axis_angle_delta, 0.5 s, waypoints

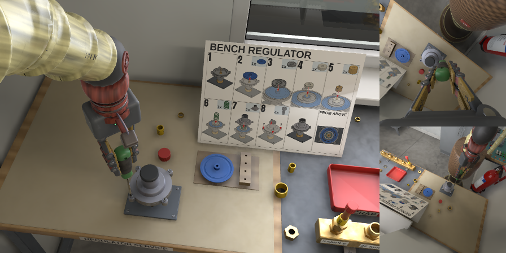R 405 -12 259, 0 1 -100, -57 82 0, 30. Camera -37 -179 950, 61 4 -79, 7 -100 1

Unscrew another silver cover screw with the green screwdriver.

position: -0.1 0.1 -0.1; rotation: -0.01 -0.01 1.00 70.4; gripper: 2.1
